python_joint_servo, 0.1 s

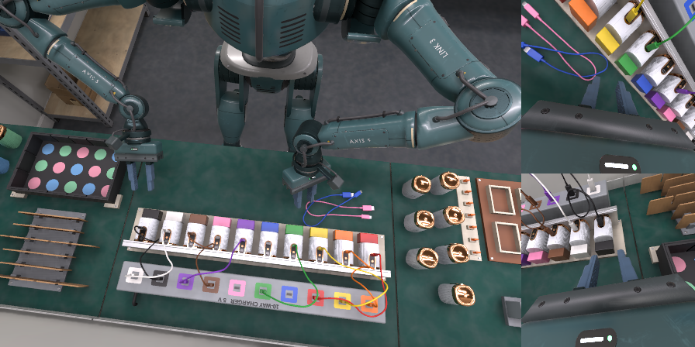R joints 74 77 -121 130 -14 -49 -78, 416 -291 92, 80 8 -60, 9 -100 -1, 34. L joints 97 33 -127 126 48 -70 -38, 402 149 91, 42 10 -90, 54 -82 16, 30. Torso joints 420. Base. Camera 606 63 825, -34 -5 -94, -13 99 -1
right.servo_j([1.286, 1.350, -2.110, 2.274, -0.239, -0.848, -1.362])
right.gripper.move(0.034)
left.servo_j([1.691, 0.578, -2.223, 2.193, 0.839, -1.223, -0.669])
left.gripper.move(0.030)
torso.move(0.420)
base.move(0.000, 0.000, 0.000)

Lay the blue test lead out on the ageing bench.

right.servo_j([1.318, 1.366, -2.151, 2.259, -0.242, -0.831, -1.333])
left.servo_j([1.638, 0.609, -2.234, 2.165, 0.808, -1.200, -0.991])
torso.move(0.421)
